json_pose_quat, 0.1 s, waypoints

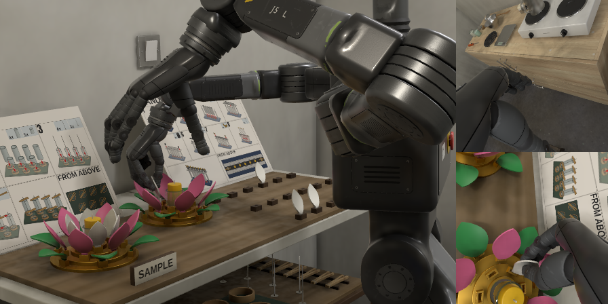R 576 -224 98, -17 -15 -97, 77 60 -22, 0, tips 15 39 124, 24 52 126, 7 53 126, -10 43 56, -22 42 51. L 243 424 316, 0 0 -100, -87 -50 0, 96, tips 15 12 123, 21 -106 124, 4 -106 125, -13 -107 122, -28 -104 102. Base. Camera -193 1332 504, 34 -92 -19, -94 -34 -3
{"right": {"position": [0.576, -0.224, 0.098], "rotation": [0.042, -0.436, -0.893, 0.105], "gripper": 0.000, "thumb": [0.015, 0.039, 0.124], "index": [0.024, 0.052, 0.126], "middle": [0.007, 0.053, 0.126], "ring": [-0.010, 0.043, 0.056], "little": [-0.022, 0.042, 0.051]}, "left": {"position": [0.243, 0.424, 0.316], "rotation": [0.000, -0.865, 0.501, 0.000], "gripper": 0.096, "thumb": [0.015, 0.012, 0.123], "index": [0.021, -0.106, 0.124], "middle": [0.004, -0.106, 0.125], "ring": [-0.013, -0.107, 0.122], "little": [-0.028, -0.104, 0.102]}, "base": [0.000, 0.000, 0.000]}

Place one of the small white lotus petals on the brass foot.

{"right": {"position": [0.575, -0.224, 0.094], "rotation": [0.030, -0.442, -0.891, 0.100], "thumb": [0.016, 0.050, 0.120], "index": [0.022, 0.046, 0.123], "middle": [0.006, 0.049, 0.123], "ring": [-0.011, 0.043, 0.056]}, "left": {"position": [0.244, 0.424, 0.316], "rotation": [0.000, -0.864, 0.504, 0.001]}}
